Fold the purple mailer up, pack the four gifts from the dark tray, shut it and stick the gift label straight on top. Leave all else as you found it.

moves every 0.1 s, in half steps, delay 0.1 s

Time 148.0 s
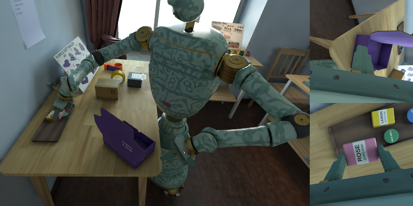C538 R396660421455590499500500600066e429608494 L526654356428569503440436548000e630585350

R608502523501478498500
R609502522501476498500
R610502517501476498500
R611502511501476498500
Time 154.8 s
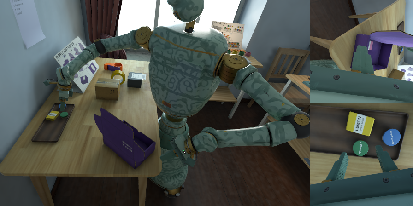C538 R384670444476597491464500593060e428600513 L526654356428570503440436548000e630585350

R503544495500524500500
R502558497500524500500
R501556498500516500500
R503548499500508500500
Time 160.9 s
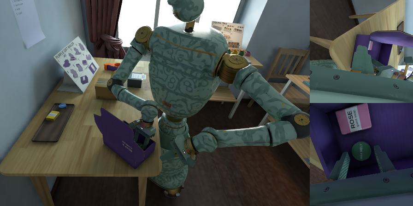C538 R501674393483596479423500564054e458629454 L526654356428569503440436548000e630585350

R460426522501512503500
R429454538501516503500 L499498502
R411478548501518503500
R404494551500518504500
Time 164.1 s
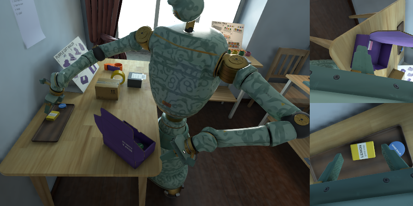C538 R370670440456590503507500600083e428606501 L526654356428570503440436548000e630585350

R501540498500502500500
R500578500500504500500
R502578501
R502552501
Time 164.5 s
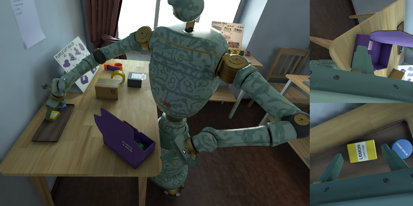C538 R369682440457590504509500600083e430611497 L526654356428570503440436548000e630585350

R503526499 L502498501
hold
hold
R500500500500500500460
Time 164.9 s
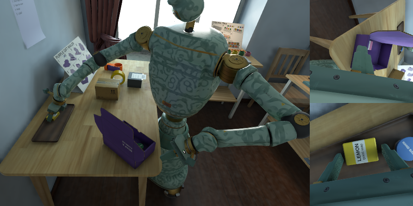C538 R370685440456590504508500600083e431612495 L526654356428570503440436548000e630585350

R500500500500500500460
R502500501500500500460
R502498501500500500490
R500492500500500500490
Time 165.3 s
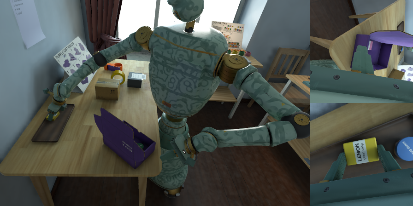C538 R370685440456590504509500600066e431612495 L526654356428570503440436548000e630585350

R500454500500500500490
R502414501
R512394500500498500500
R527400495500494500500e483454534
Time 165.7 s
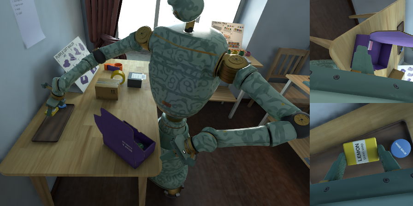C538 R371670440456590503508500600066e428607501 L526654356428569503440436548000e630585350

R557428489500486500500
R585460485501478498500
R602482481501474498500
R607494480501474498500
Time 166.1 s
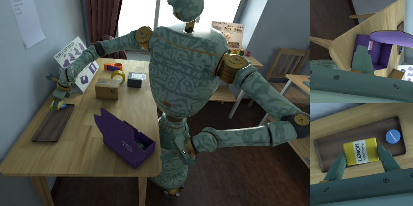C538 R387660437456590497493500600066e427601508 L526654356428569503440436548000e630585350

R607500480501474498500
R607502480501472498500
R609500481500472500500
R609500481500472500500
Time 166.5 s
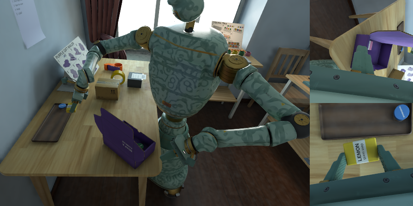C538 R410660432457590488473500596066e428602511 L526654356428570503440436548000e630585350

R609500481501472498500
R608500478501472498500
R609500474500472500500
R606500470500474500500
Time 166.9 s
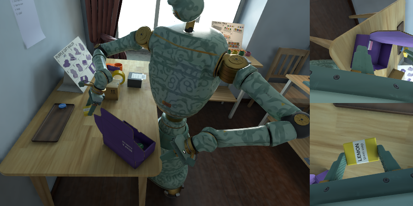C538 R433660428461590480454500589066e430608507 L526654356428570503440436548000e630585350

R601500460500474500500
R597500448500472500500
R590500436500472500500e520542423
R583498429499474497500
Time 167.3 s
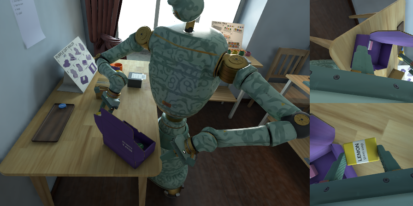C538 R454660417465590472437499578066e435618493 L526654356428570503440436548000e630585350

R575498422499474497500
R570502419500474500500
R560522427500478500500
R548538443498484499500
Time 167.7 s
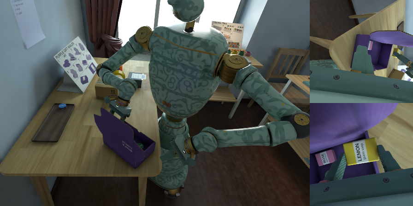C538 R467661402471590468425499566066e440623479 L526654356428570503440436548000e630585350

R526530469498490499500
R510510492
hold
hold
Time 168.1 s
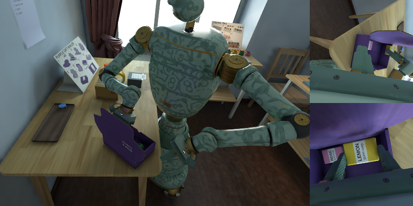C538 R472666397473590466421500561066e445627473 L526654356428570503440436548000e630585350

hold
hold
R499540502
R501580503e509516515
R501582503e510514514
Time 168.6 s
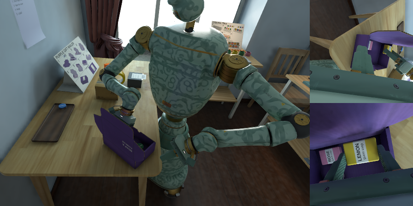C538 R472674397473590466421500562066e446628475 L526654356428570503440436548000e630585350

R501562503e510510511
R502544501e507508507
R502532501497500501510e505506503
R502516501
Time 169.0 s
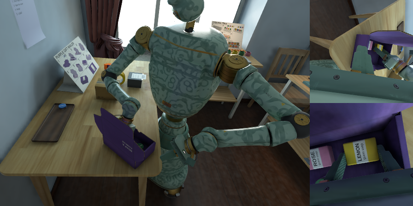C538 R472685397473590465421500562076e447630476 L526654356428570503440436548000e630585350

R501504503500500500500
hold
R500492500
R500456500
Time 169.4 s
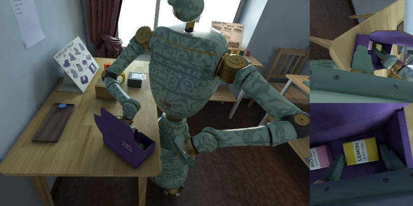C538 R472685397473590465421500562076e447630476 L526654356428570503440436548000e630585350

R499414502501498498500
R495396504
R486400510503498499500e473470490
R463426529503496499500
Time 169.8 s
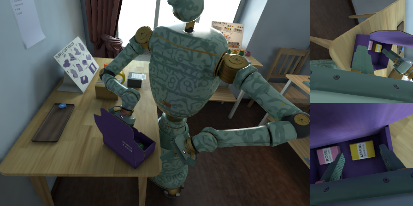C538 R471666398474590466420500561076e443626475 L526654356428569503440436548000e630585350

R437456550503496499500
R423480565504496498500
R417494568504496498480
R418500566504494498500
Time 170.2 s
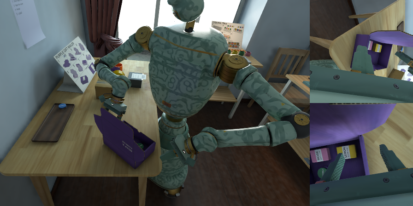C538 R456660410476591467418500558075e433616491 L526654356428569503440436548000e630585350

R418498566506494499500
R415498567506496499500
R414498564503496499500
R416500563503494499500
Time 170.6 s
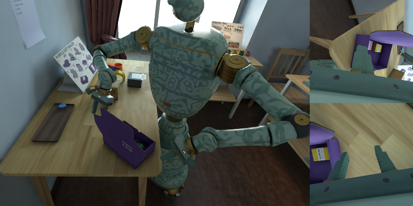C538 R438660424479593469416499555056e429603511 L526654356428569503440436548000e630585350

R414500561504494498500
R410498559504496498500
R410498557504496498500
R408498556503494499500
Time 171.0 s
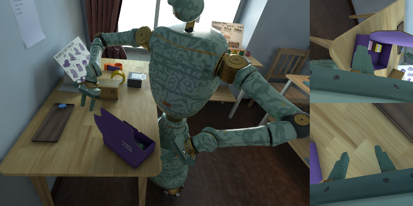C538 R421660435481594470414499552056e428593521 L526654356428569503440436548000e630585350

R408498556503494499500
R409498554503494499500
R408500553504494498500
R408500553504496498500
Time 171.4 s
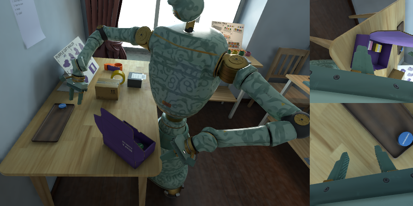C538 R399660448485595472412500547056e430583528 L526654356428569503440436548000e630585350

R408500553503496499500
R409504551504494500500
R415512548506492499500
R439538537507492497500
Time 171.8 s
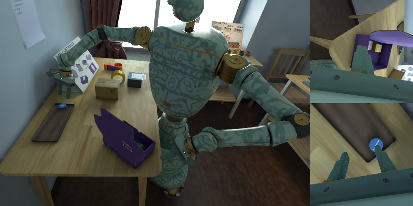C538 R379661459488596474410500543056e429585526 L526654356428569503440436548000e630585350

R464558523507492497500
R486544508
R497516501
hold
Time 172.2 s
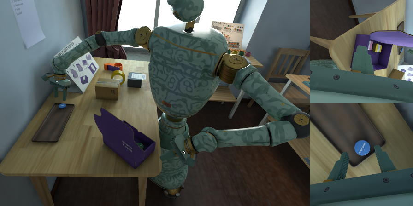C538 R374670462490597476408501540056e428591522 L526654356428570503440436548000e630585350

hold
R502528501502488501505
R502556501502480501500
R502562501500484500500
